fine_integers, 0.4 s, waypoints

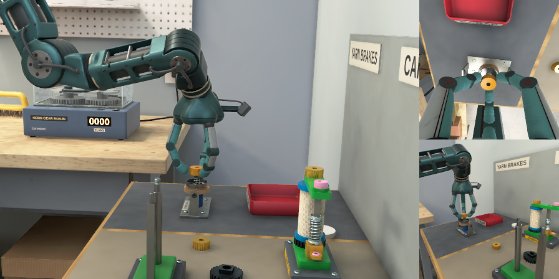R 473 -188 89, 0 0 -100, -74 -67 0, 34, tips 0 -25 153, 22 13 152, -22 13 153. Camera 105 -1197 365, 36 91 -20, 93 -36 3
47336,-18819,8881,28738,-12659,-42,3392,0,-2526,15258,2171,1254,15238,-2205,1273,15274

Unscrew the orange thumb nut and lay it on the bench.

47387,-18705,8867,20457,-23841,-9,2474,0,-2041,15259,1773,1055,15239,-1743,995,15276
